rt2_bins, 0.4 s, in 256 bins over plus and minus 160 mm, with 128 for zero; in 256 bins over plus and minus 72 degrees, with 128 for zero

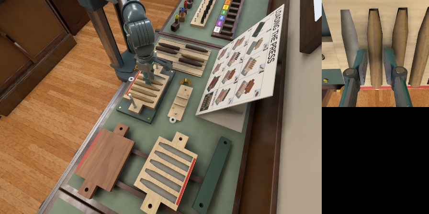R 617 -408 57, 0 1 -100, 23 -97 -1, 23. Base. Camera 918 -696 580, -30 34 -89, 81 59 -4

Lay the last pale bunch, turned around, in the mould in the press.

0 137 160 144 128 128 128 193 128 128 128
